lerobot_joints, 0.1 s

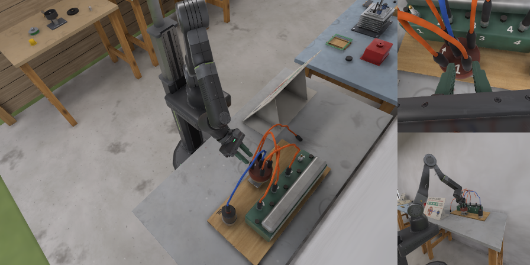R joints 29 30 99 63 35 -93, 529 -164 1037, 66 21 -72, 28 -96 -2, 27. Torso joints 530. Base. Camera 873 -585 1976, -50 32 -80, 68 72 -14
{"j1.pos": 28.8, "j2.pos": 29.9, "j3.pos": 99.0, "j4.pos": 62.8, "j5.pos": 34.5, "j6.pos": -93.4, "grip.pos": 24, "t1.pos": 529.6, "forward.pos": 0.0, "left.pos": 0.0, "turn_left.pos": 0.0}

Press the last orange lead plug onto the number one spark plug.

{"j1.pos": 25.7, "j2.pos": 25.8, "j3.pos": 99.2, "j4.pos": 51.6, "j5.pos": 36.5, "j6.pos": -75.6, "grip.pos": 31, "t1.pos": 529.6, "forward.pos": 0.1, "left.pos": 0.2, "turn_left.pos": 0.0}
